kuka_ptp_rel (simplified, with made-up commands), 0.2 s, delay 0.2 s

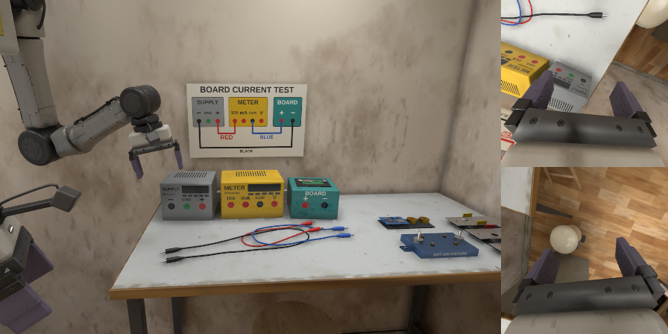R joints -6 52 -51 129 11 -65 39, 258 -210 145, 34 17 -92, 44 -90 0, 94. L joints -6 8 -16 125 1 -108 -66, 350 186 203, 18 4 -98, -98 -10 -18, 94. Torso joints 568. Base. Camera 509 -566 402, 10 96 -26, 99 -10 0

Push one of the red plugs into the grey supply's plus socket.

R: PTP_REL {A1 -0.08, A2 -0.04, A3 -0.04, A4 0.02, A5 -0.10, A6 -0.02, A7 0.04}
L: PTP_REL {A1 -0.11, A2 0.05, A3 0.03, A4 0.08, A5 0.01, A6 0.00, A7 -0.01}
SET_base({forward 23.4, left -1.2, turn_left 4.47})
